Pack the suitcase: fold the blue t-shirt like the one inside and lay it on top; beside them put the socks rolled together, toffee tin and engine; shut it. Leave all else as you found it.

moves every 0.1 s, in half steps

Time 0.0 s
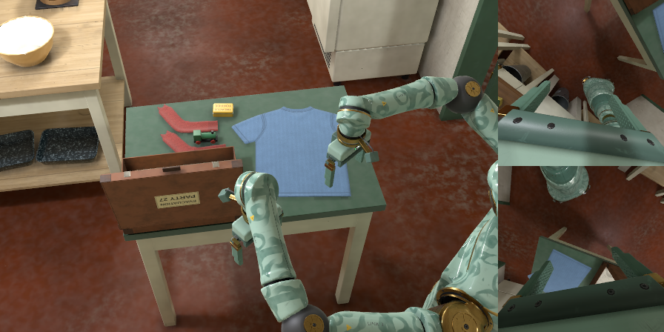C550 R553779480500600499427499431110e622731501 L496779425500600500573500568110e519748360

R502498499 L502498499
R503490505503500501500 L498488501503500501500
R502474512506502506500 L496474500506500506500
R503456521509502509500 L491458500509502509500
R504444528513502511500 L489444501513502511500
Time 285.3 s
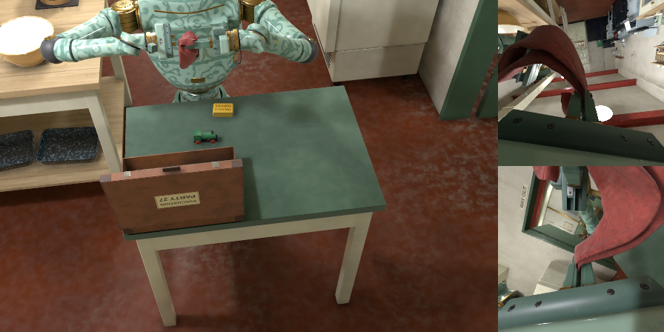C550 R446780624599500513508576436004e323794629 L441762594401500488511463408004e539805640

R504546475463500495500 L500498500517500502500
R505542472462500493500 L500498500517498502500
R503540469462500493500 L499500503517498502500
R503538464463500495500 L499500503515500503500
R504534461463500495500 L501498502515500503500
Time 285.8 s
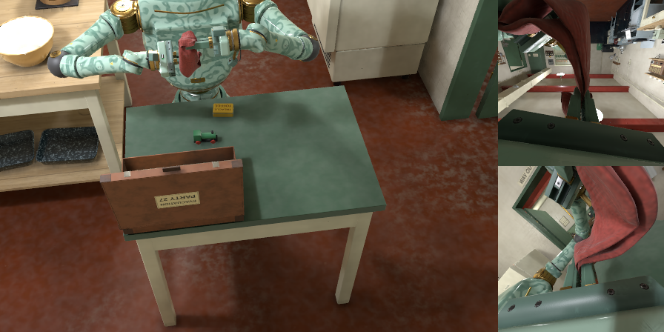C550 R447792615599500513511549414004e325808627 L441762594401500487512478403004e540803641

R505530459463500495500 L500498500515500503500
R505528456463500495500 L501498502517500502500
R506524453463500495500 L501500502516500500500
R507520450463502495500 L501500502514500501500
R507516450466502496500 L498498501514500501500
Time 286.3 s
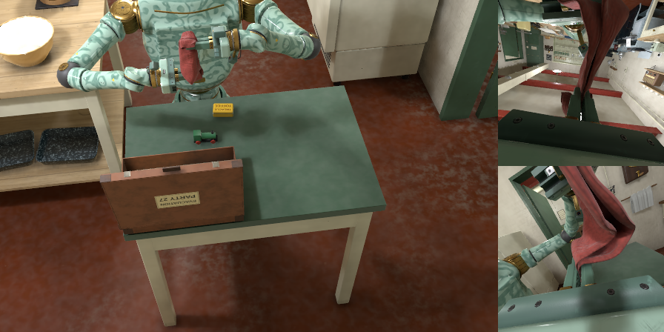C550 R449800603599500513513517402004e331818624 L441762594401501487513493401004e541802642

R505512451468500495500 L498498501514500501500
R503508469477500496500 L499500503510500501500
R502502487 L501500502
hold
hold
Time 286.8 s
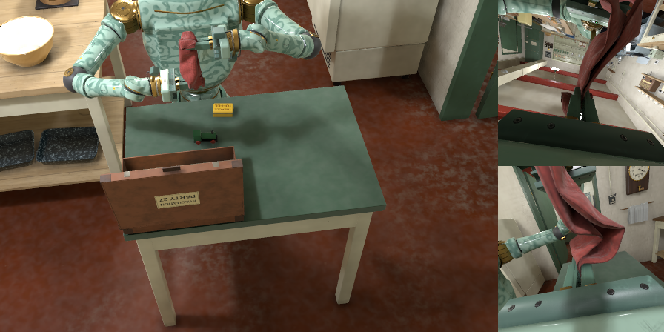C550 R450801596599500513513501401004e336821623 L441762594401501487513500401004e541801642

hold
hold
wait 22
R498502501498500501524
R496504500497500499540
R493504499497500499540e492498502
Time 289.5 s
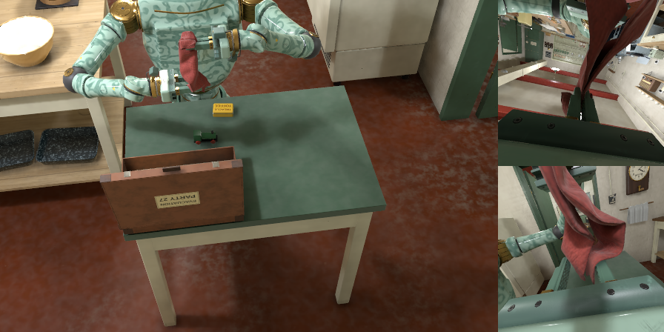C550 R449802595599500513513500401052e335822623 L441762594401501487513500401004e541801642

R491500500500500500515
R491490500
R492480502
R491474500
R490468499500500500506
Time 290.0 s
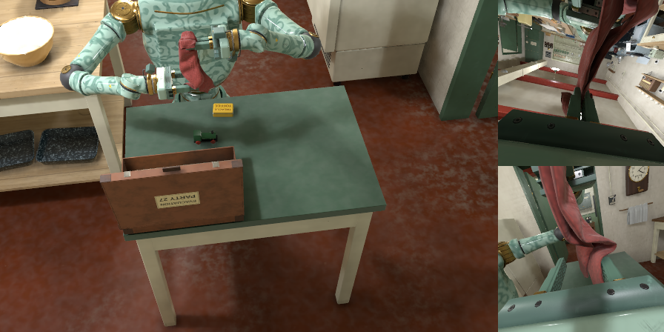C550 R447798595599500513513500401063e333819623 L441762594401501487513500401004e541801642

R490464499
R491460500
R494458501
R498456501
R501454502
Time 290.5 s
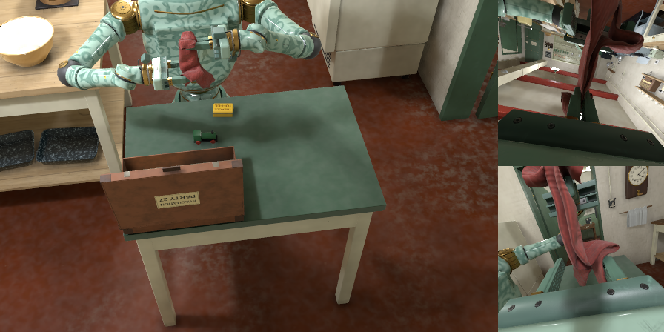C550 R445789595599500513513500401063e333813622 L441762594401501487513500401004e541801642

R501454502500500500496
R502454504
R504458503500500500497
R505462502
R505464502
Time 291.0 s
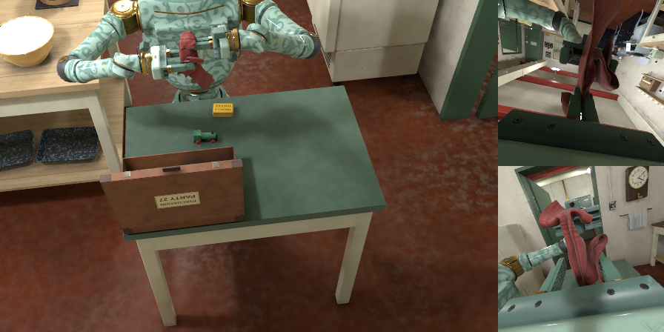C550 R446776595599500513513500401056e335807620 L441762594401501487513500401004e541801642

R506470503
R506476503
hold
hold
R500498500
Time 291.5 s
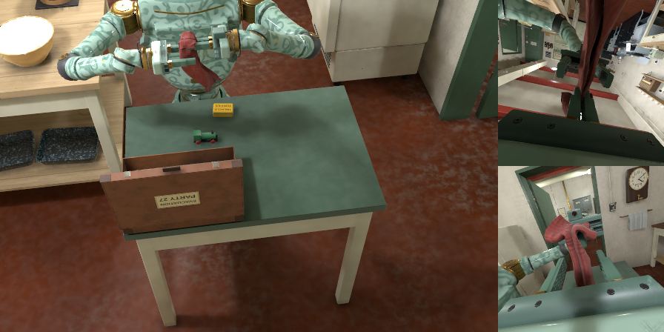C550 R447772595599500513513500401056e336804619 L441762594401501487513500401004e541801642

hold
hold
R503500501498500501477
R505500502498500501460
R505498502500500500468
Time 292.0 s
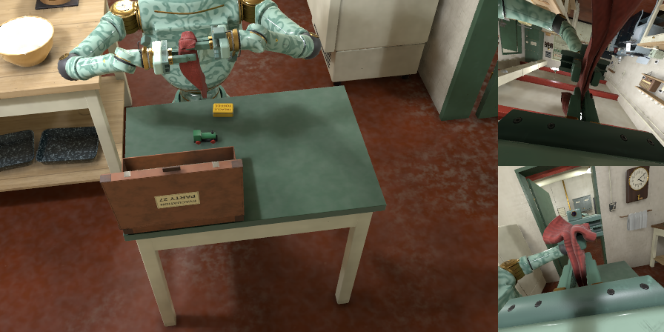C550 R448772595599501513513500401013e337803619 L441762594401501487513500401004e541801642

R504498500
hold
R501500502
R501500502500500500487
hold
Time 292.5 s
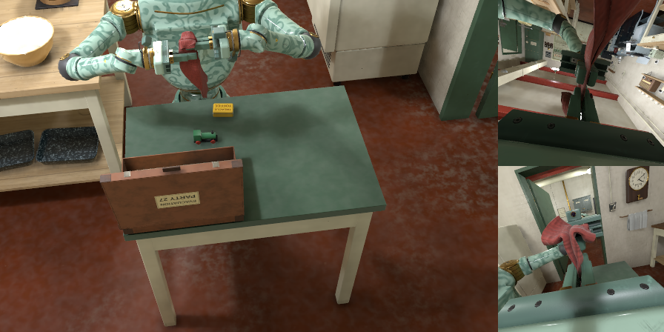C550 R449772595599500513513500401004e337803619 L441762594401501487513500401004e541801642

hold
hold
hold
hold
hold
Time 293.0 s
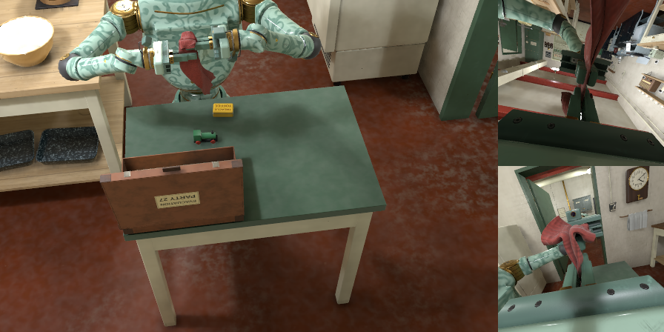C550 R449772595599500513513500401004e337803619 L441762594401501487513500401004e541801642

hold
L499498503500500500510
L499498503500500500506
hold
hold
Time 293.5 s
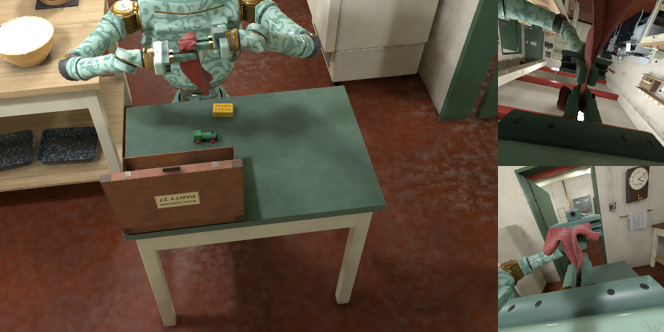C550 R449772595599500513513500401004e337803619 L441762594401501487513500401010e541801642

hold
hold
hold
R499502503
R499504503
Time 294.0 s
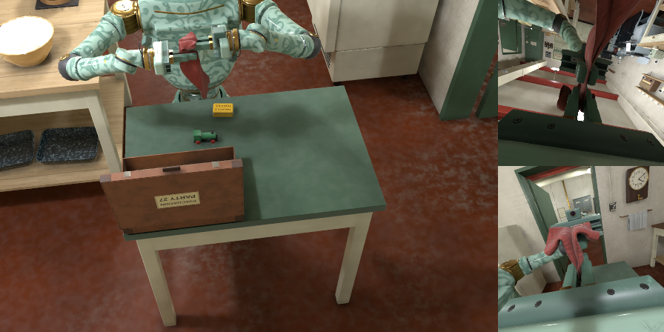C550 R448773595599500513513500401004e337804619 L441762594401501487513500401010e541801642

R498508501
R498510501
R496510502
R496512502
R498514501
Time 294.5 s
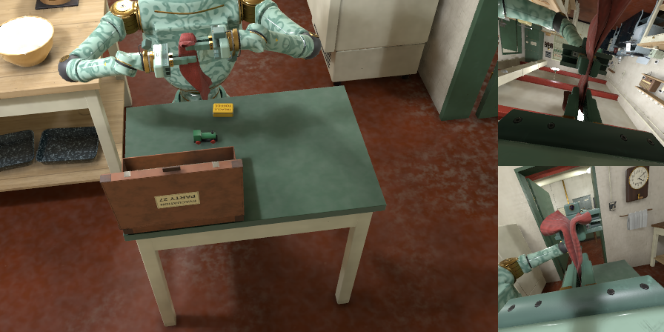C550 R448776595599500513513500401004e337805619 L441762594401501487513500401010e541801642

R498514501
R496512502
R496510502
R498510501
R499510503
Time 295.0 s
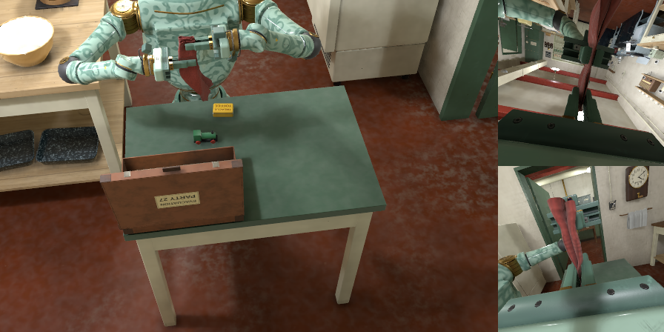C550 R447779595599500513513500401004e336808620 L441762594401501487513500401010e541801642

R499508503
hold
hold
hold
R501502502
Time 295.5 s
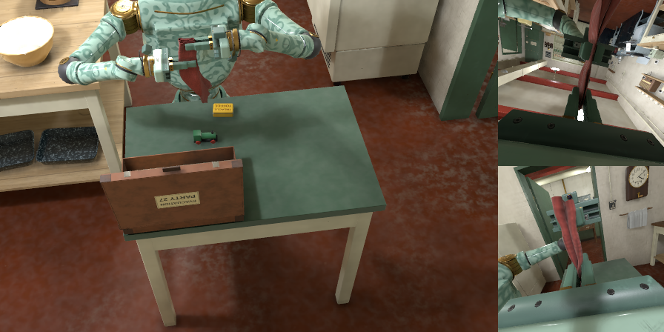C550 R447780595599500513513500401004e335808620 L441762594401501487513500401010e541801642

R504504503
R505506504
R504506503
hold
R501500502
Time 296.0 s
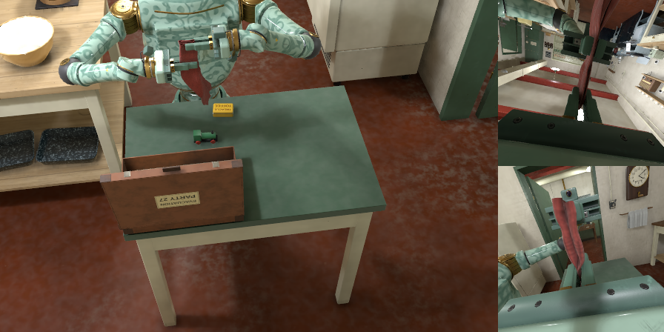C550 R448782595599500513513500401004e336809620 L441762594401501487513500401010e541801642

L501498502500500500495
L501498502500500500495
hold
hold
hold
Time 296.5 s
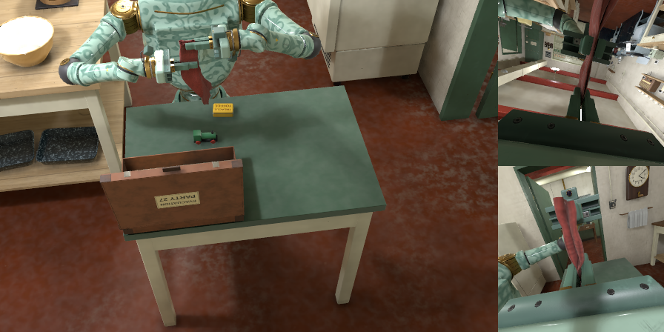C550 R448782595599500513513500401004e336809620 L441762594401501487513500401004e541801642

L498500501500500500490
hold
hold
L501498502
hold
hold
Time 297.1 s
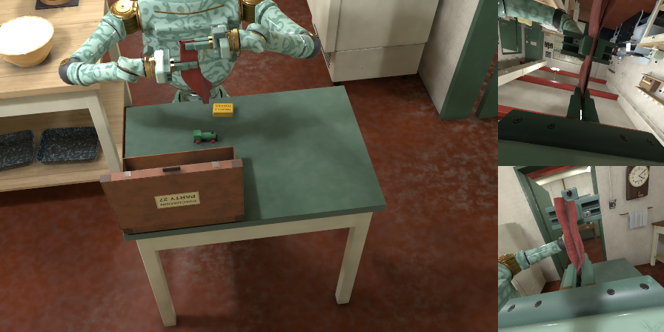C550 R448782595599500513513500401004e336809620 L441762594401501487513500401004e541801642

hold
hold
hold
R498498501499500498523
R496498502499500498540
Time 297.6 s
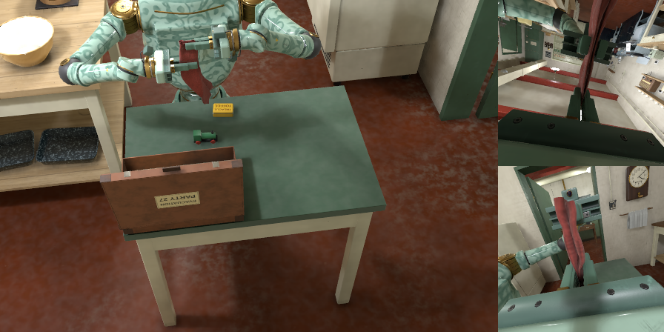C550 R448782595599500513513500401025e336809620 L441762594401501487513500401004e541801642

R494502501500500500540
R491506500500500500518
R490512499
R490518499500500500503
R488524500
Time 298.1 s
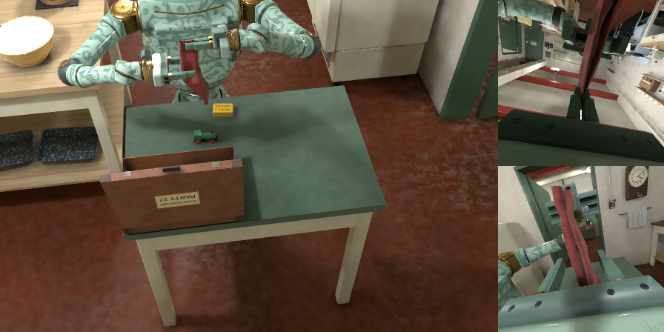C550 R446785595599500513513500401061e334812621 L441762594401501487513500401004e541801642

R489528501500500500505e487512509
R491536500
R494540501
R496542500
R500544500
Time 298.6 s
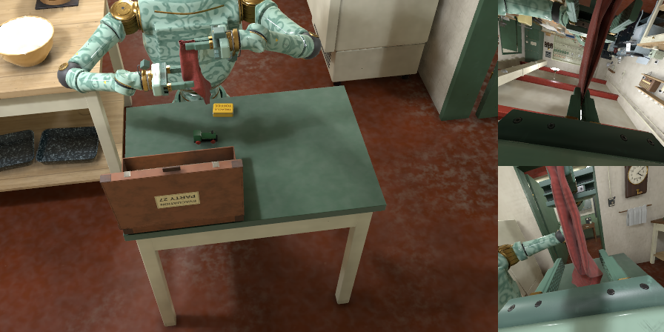C550 R444795595599500513513500401066e332817624 L441762594401501487513500401004e541801642

R504546503
R506548503
R508548502
R508544502500500500497
R511542503
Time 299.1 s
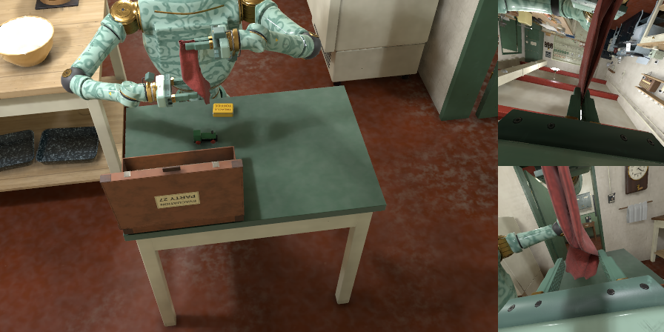C550 R446808595599500513513500401063e332825625 L441762594401501487513500401004e541801642

R513540502
R515536503
R515530503
R515524503
R514518504500500500497
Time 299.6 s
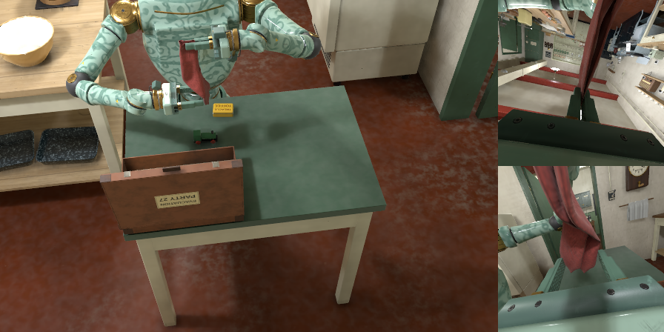C550 R450817595599500513513500401063e335830626 L441762594401501487513500401004e541801642

R506512503
R501504502
hold
hold
hold
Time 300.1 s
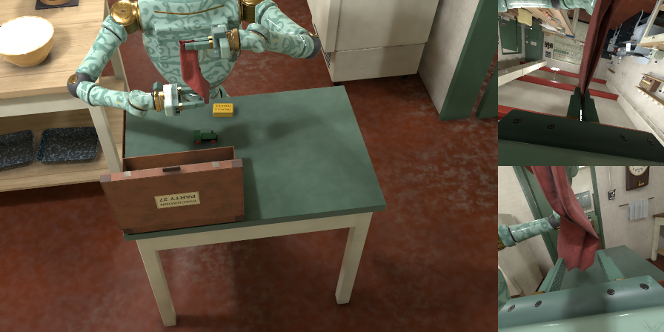C550 R450818595599500513513500401060e336831626 L441762594401501487513500401004e541801642

hold
hold
hold
hold
hold
R496490500500500500503
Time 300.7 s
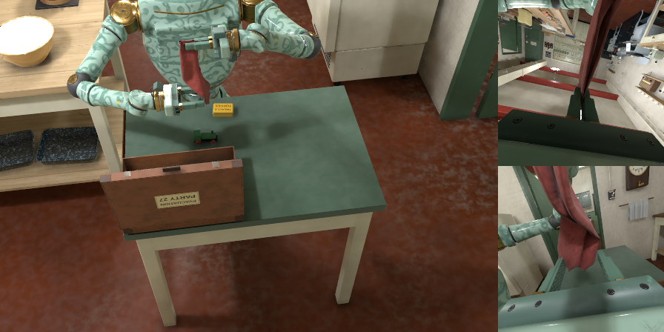C550 R450818595599500513513500401062e336831626 L441762594401501487513500401004e541801642

R491478500500500500506
R487470501
R486466499500500500505
R486460499
R489456501500500500496
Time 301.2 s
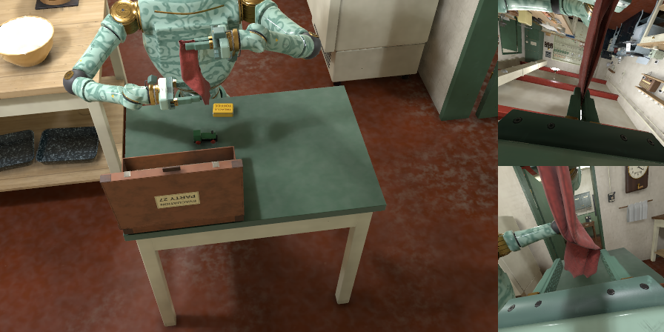C550 R447809595599500513513500401071e334827625 L441762594401501487513500401004e541801642

R494452501
R498452501500500500493e500466491
R503452501
R503454501500500500495
R505458502
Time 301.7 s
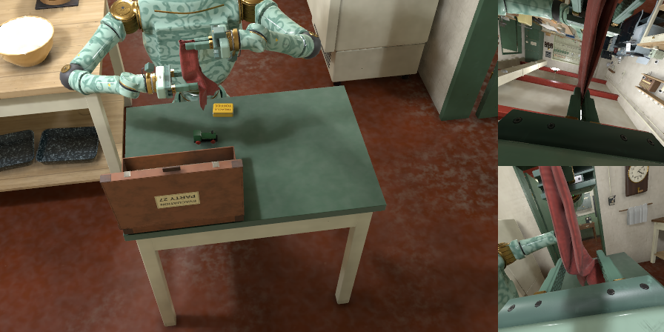C550 R447796595599500513513500401057e333818623 L441762594401501487513500401004e541801642

R505460502
R507466501
R508472502499500498476
R508482502
R508488502500500500482
